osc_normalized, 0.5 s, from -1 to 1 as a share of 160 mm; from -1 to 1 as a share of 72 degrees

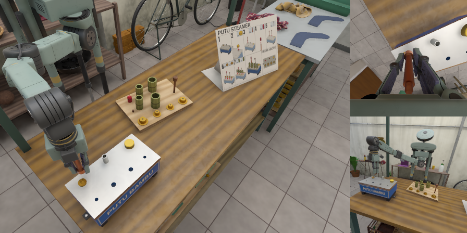R 751 -372 185, -1 0 -100, 41 91 0, 21. Base. Camera 1139 -461 781, -39 54 -75, 76 65 7

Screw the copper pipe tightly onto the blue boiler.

[0.000, 0.000, 0.000, 0.000, 0.000, 0.000, 0.74, 0.081, -0.093, 0.002]
